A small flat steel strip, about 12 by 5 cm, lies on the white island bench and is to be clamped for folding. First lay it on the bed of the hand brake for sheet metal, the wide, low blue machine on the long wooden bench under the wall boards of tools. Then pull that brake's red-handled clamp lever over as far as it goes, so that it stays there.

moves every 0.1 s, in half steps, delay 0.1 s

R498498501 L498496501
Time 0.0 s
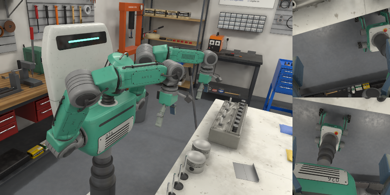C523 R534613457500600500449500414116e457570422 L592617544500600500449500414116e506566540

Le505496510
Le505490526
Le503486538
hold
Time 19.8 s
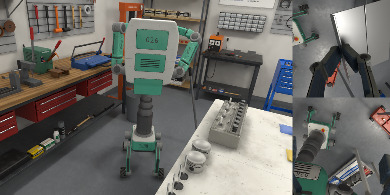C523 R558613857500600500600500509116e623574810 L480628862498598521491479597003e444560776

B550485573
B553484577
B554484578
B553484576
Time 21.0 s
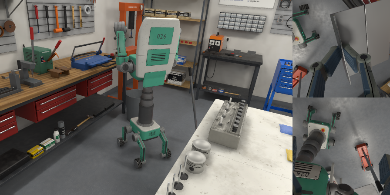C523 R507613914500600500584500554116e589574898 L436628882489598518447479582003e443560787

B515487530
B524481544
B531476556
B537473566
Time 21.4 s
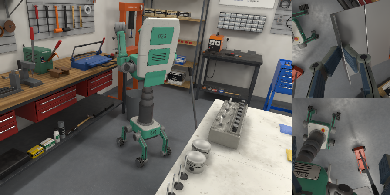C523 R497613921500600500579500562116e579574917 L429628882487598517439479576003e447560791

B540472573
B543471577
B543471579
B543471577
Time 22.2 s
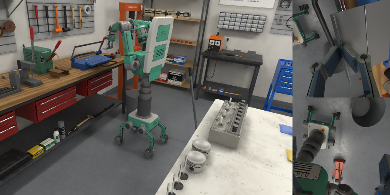C523 R448613943500600500547500588116e525574970 L401628880482598510414479546003e454560801

B515488529
B507494515
hold
hold
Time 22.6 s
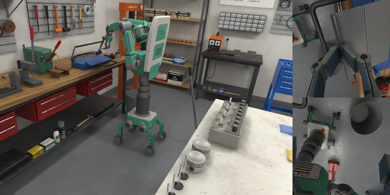C523 R439613944500600500541500591116e516574975 L397628878481598508410479539003e455560802

hold
hold
hold
hold
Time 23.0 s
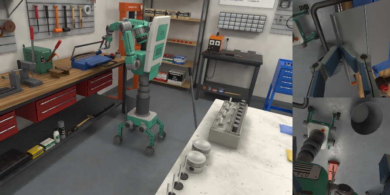C523 R439613944500600500541500591116e516574975 L397628877481598509411479539003e455560803

hold
hold
hold
R491496502504494501460 L494508505
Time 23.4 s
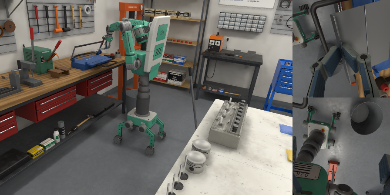C523 R439613944500600500541500591116e517574975 L397628878481598509411479539003e455560803

R481494507508484502460 L486522513
R463490514513470504460 L471544527
R446488522519460508460 L460560538
R436486525521454508460 L451572546500502500500
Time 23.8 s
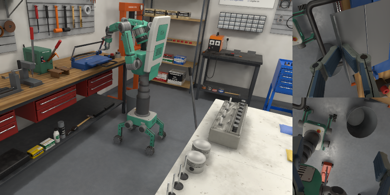C523 R432612948496600508523493597073e511574973 L392636883481598508410479539003e449563811

R434486526522452509477e457510491 L450576550e440538564
R434486525524450509500e458512494 L450578550501502502500e437544565
R436486525524450511500 L450576548e442548564
R436486525524450511500 L455572545e448550562
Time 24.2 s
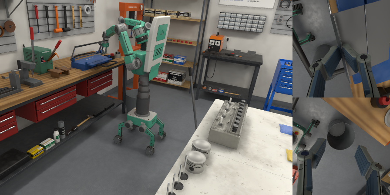C523 R418610954485597521490478597050e503576972 L381653894481598508411480541003e438571824

R436486527524450509500 L462564539e453548553
R434484526524450509500 L472554525499502502500
R434484525522452511500 L484540512
R434484525522452511500 L493530504
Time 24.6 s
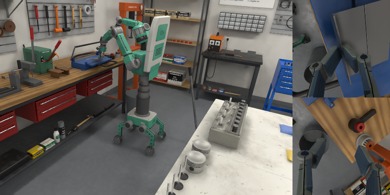C523 R404607960471591528459462583050e498579971 L374666900481598507411480542003e431579832

R434486525524450509500 L496524501
R431492528524450509500e469526512 L499518498
R427500529522452511500e466532515 L499512498500500500526
R424506532520454510500e464534515 L501504498
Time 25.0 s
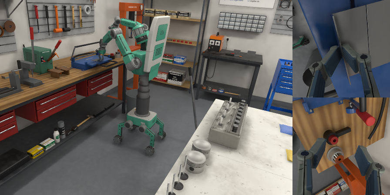C523 R391606965457585530439449560050e492583973 L374670901481598508411479541003e429580834

R426510531520458510500e463534512
R441508522517468507500
R463506514511478505500
R484500504
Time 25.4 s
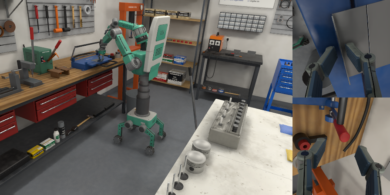C523 R377609972445579526428439535050e487588974 L373670901481598508411479541031e429580834

R496498499501496502500
R501496496
hold
hold
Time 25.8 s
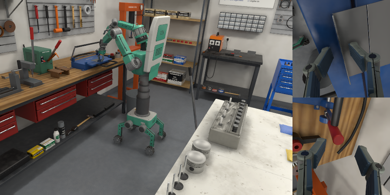C523 R376609972444579526428438533050e487588975 L374670901481598508411479541031e429581834

hold
hold
R502496494
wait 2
R501496496
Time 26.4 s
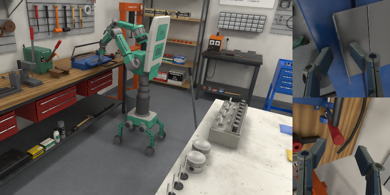C523 R376609972444579526429438533050e487588975 L374670901481598508411479541031e429581834

hold
R501498496
R499504498 L503488497
R494514500 L506476495
R491526504 L512454493502500501500
R488532505 L526436491
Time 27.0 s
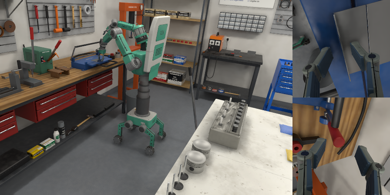C523 R374613972444579526428438533050e486589975 L375664900481598508411479541032e431579832

R488532505 L548426487
R491528504 L567426484e546462472
R491526502 L578430481e551460467
R492522500 L577436481e551466469
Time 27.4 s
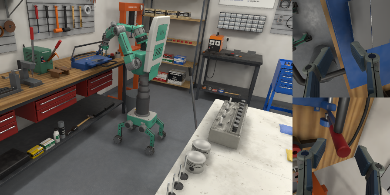C523 R372619974444579526429438533050e484592977 L387652898480598508412479541032e442570826

R494516500 L563450485e540476478
R496510499 L543466490
R496504499 L521484494
hold
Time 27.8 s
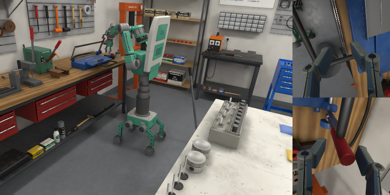C523 R371622974444579526429438533050e483593977 L396645896481598508411479541032e449566822

hold
R503496497500500500460
R503496497500500500460
R503496497500500500460
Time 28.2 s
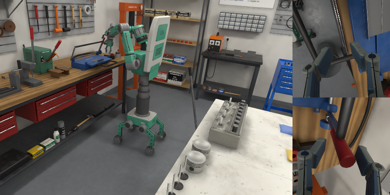C523 R371622974444579526429438533050e483593977 L396645896481598508411479541032e449566822

hold
R501496496500500500463
hold
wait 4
R511502491501500502500
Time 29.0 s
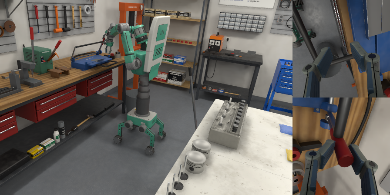C523 R371622974444579526429438533023e483593977 L396645896481598508411479541032e449566822

R523510486503500505500e521502521
R544524478505500510500e540498533
R561540470507498512500e553496539
R568554466507498512500e556494535
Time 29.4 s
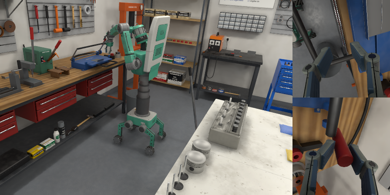C523 R380628970437572529435430530023e492591983 L396645896481598508411479541032e449566822

R568562468507500512500e549498531
R561568470507500512500e538504528
R554574472507500512500e526510524
R547578476505500512500e512518522
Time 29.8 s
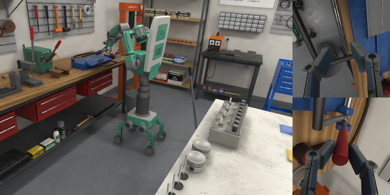C523 R390640965429563533443422526023e501591988 L396645896481598508411479541032e449566822

R542582479505500512500e500524521
R534584483505500512500e490530520
R527586485505500510500e478536519
R522590488503500505500e470542516
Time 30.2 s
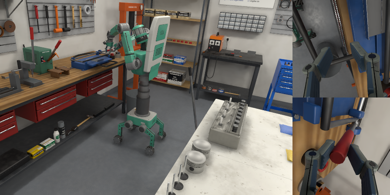C523 R397657962421549536456413521027e500597993 L396645896481598508411479541032e449566822

R517584491503500503500e467544513
R510576495502500501500
R506564495501500498500
R502552499499500498500
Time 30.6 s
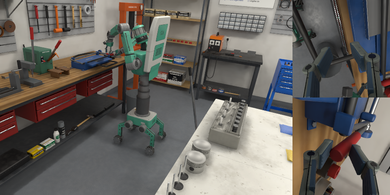C523 R398669962417542538462409518030e494605995 L396645896481598508411479541032e449566822

R501546498499500496500
R501540498500500494500
R501530498
R502512499
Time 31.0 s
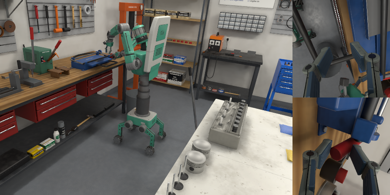C523 R398675962416539538464408517032e491609995 L396645896481598508411479541032e449566822

R502512499 L501496496
hold
hold
R502512499498500493532
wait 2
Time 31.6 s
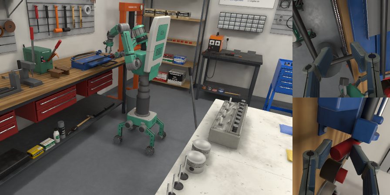C523 R398675962416539538465408517032e491609995 L396645896481598508411479541032e449566822

hold
hold
hold
hold
